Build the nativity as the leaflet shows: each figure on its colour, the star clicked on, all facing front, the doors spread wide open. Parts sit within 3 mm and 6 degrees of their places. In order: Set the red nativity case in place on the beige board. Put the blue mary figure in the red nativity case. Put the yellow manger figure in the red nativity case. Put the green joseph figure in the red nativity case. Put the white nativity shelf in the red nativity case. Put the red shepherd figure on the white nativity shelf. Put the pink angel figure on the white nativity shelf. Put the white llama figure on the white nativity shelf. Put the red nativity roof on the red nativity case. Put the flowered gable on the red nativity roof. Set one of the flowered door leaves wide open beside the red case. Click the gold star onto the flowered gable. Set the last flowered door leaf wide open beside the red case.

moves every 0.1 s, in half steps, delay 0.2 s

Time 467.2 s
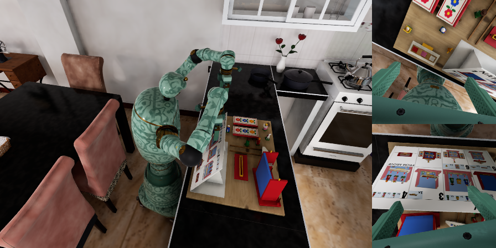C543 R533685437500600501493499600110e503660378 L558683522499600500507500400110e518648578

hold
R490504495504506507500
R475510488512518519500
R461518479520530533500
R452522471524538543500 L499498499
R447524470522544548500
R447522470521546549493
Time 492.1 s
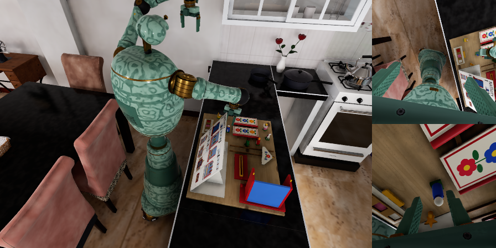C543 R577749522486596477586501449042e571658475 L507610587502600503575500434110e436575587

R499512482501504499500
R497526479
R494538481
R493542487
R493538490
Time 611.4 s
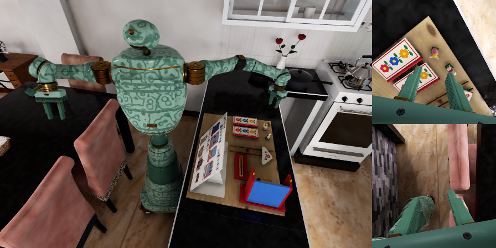C543 R353650426499594467400501505046e312629497 L647713522500600497548497412041e578639532

hold
hold
hold
R500502500 L500502500
R500512500e500512500 L500512500e505494493
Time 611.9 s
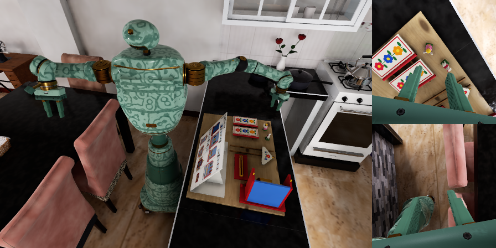C543 R351650428498594467400501507046e312629499 L647713518500600497546497411041e578639530

R500528500e500526500 L500526500e508498488
R499542499e501534504 L500540500e508510485
R499546499e500532508 L500544497e506522483
R500540500e501530507 L500540500e505524487
R501530501e503528503 L500530500e503522492
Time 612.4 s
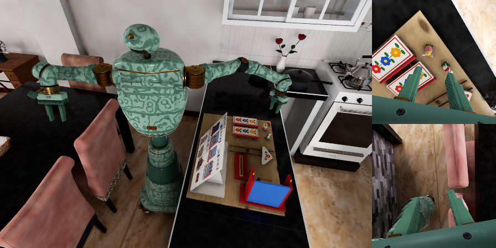C543 R351659428498594467400501507046e312635500 L647721518499600497546497411041e580641527

R500530500e501526501 L500528500e503522492
R500530500e503526503 L500528500e503522492
R500534500e501526504 L500534500e502526490
R500534500e500528503 L500534500e500528492
R500532500e500528503 L500532500e502528493
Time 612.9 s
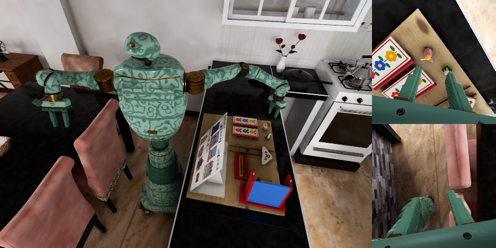C543 R351667428498594467400500507046e312642500 L647730519499600497546497411041e581647524

R499530501e501524504 L499530501e499526493
R499536501e503526506 L500534500e502528490
R500536500e503526506 L500534500e503530489
R500532500e503524506 L500534500e500530489
R500524500e503524503 L500526500e500524492
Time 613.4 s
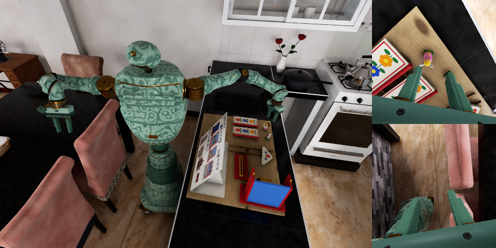C543 R351676428498594467400500507046e313648501 L647738519499600497546497411041e581653523

R500512500e503508506 L499514499e499508493
R499502501 L500502500
hold
hold
hold
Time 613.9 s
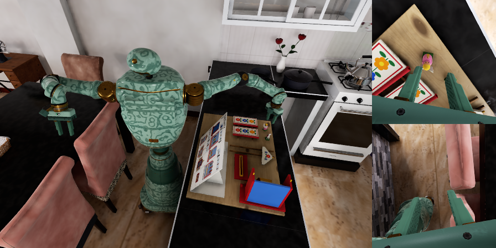C543 R351679428498594467400500507046e313651503 L647742519500600497546497411041e582658520

L491514505503498500500
L485528511504496499500
L485532514504496499500
L487526509504498499500
L491514505503498500500
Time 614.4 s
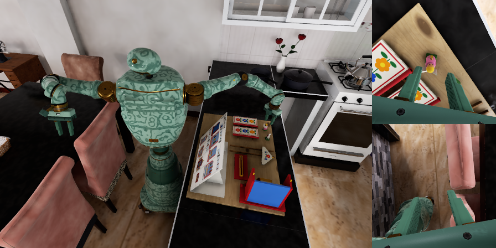C543 R351680428498594467400500507046e313651503 L645747520500600499548499412041e581659522

hold
L500500500
hold
L500502500
L500516497
L502530496501502499500
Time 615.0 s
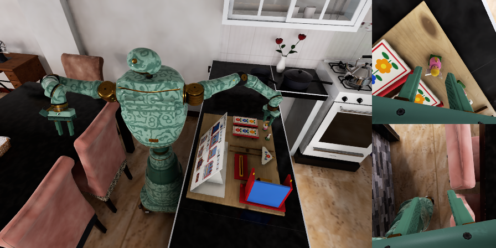C543 R351680428498594467400500507046e313651503 L644749521500600500549500413041e581659522

L502538496e500536500
L500538497e498544504
L499528501e494532505
L499516501e496518504
hold
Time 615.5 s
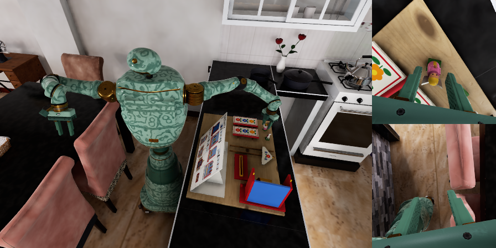C543 R351680428498594467400501507046e313651503 L644757520500600500548500412041e581668522

hold
hold
L500500500500500500474
hold
hold
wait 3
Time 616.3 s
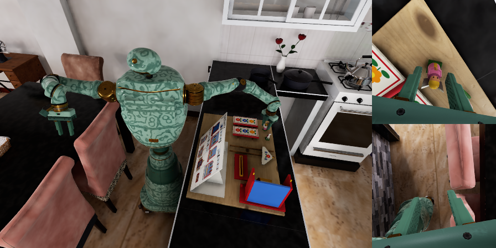C543 R351680428498594467400500507046e313651503 L644758520501600501548500412041e580669522

hold
hold
L500492500
L500478500
L500468500
L499466501
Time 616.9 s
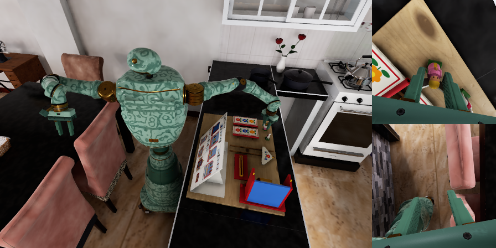C543 R351680428498594467400500507046e313651503 L644757520501600501548500412031e580668523

L499474501
L500488500
hold
hold
hold
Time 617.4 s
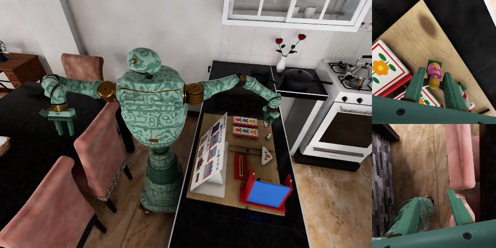C543 R351680428498594467400500507046e313651503 L644751520501600501548500412031e580663524

L496470481494496505500
L492440461485492511500
L485418440480490516500
L477412423478488523500
L467422405481484529500
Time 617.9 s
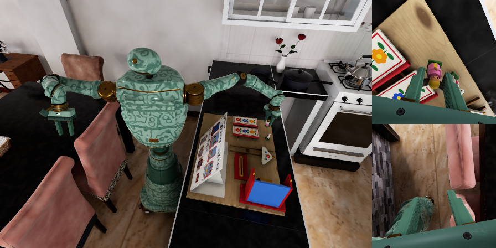C543 R351680428498594467400500507046e313651503 L643741513494600492552496415031e580657524

L457442392486482535500
L448466388493478539500
L439486387501476545500
L432502389512474546500e523514440
L429508391522474545500
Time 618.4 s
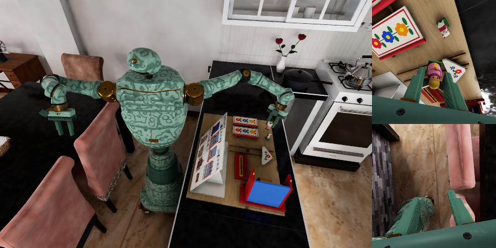C543 R351680428498594467400500507046e313651503 L631728486467592480567508426031e584651513

L426508394531478539500
L425504398538480533500
L426490405546484523500
L430474410550488513500
L439456417548494496500e504504461
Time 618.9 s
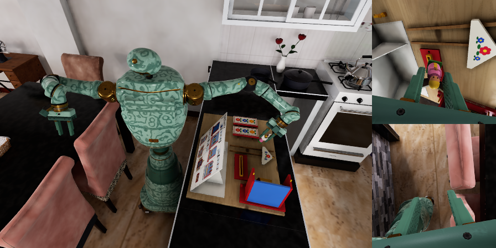C543 R351680428498594467400500507046e313651503 L612729459442582498571549450031e588654496

L455440422542498480500
L480428423527500464500
L499428419515502451500
L512442404501500448500
L517462389491498449500
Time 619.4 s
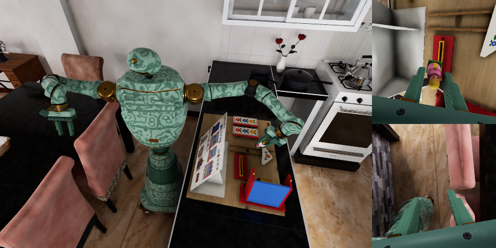C543 R351680428498594467400500507046e313651503 L603714437462589523584544468031e589653487

L512488377485494457500
L502508373480492467500
L492522374480490475500
L485526378479488481500
L483524399482490487500
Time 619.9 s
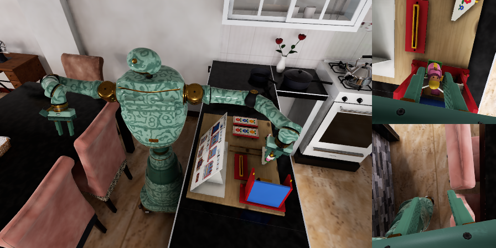C543 R351680428498594467400500507046e313651503 L604711406494599510595509471031e587665470

L484518427488494492500
L490510463492498497500
L498504489
hold
L501500501500500500500
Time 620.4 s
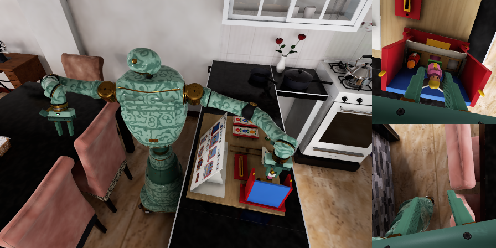C543 R351680428498594467400500507046e313651503 L601715390500600500597500476031e584671460

L500502500
L501514499
L501526499501500499500
L502534496
L502538493
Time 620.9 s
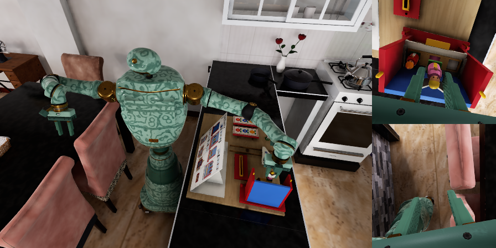C543 R351680428498594467400501507046e313651503 L601718390501600500597499476031e584672459

L503536494501500499500
L503528497
L500516500
L500504500
hold
